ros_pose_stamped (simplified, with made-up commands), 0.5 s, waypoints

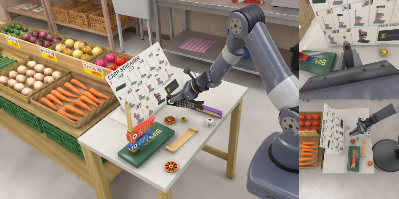R 627 -103 115, 76 23 -61, 29 -96 0, 23. Base. Camera -28 836 948, 53 -61 -59, -80 -60 -10
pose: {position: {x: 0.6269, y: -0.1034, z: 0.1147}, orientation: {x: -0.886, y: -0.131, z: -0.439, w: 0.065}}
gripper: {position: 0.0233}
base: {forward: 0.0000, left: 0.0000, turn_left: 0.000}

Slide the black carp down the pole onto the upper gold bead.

pose: {position: {x: 0.6128, y: 0.0314, z: 0.2270}, orientation: {x: -0.811, y: -0.373, z: -0.409, w: 0.189}}
gripper: {position: 0.0004}
base: {forward: 0.0001, left: -0.0001, turn_left: 0.000}
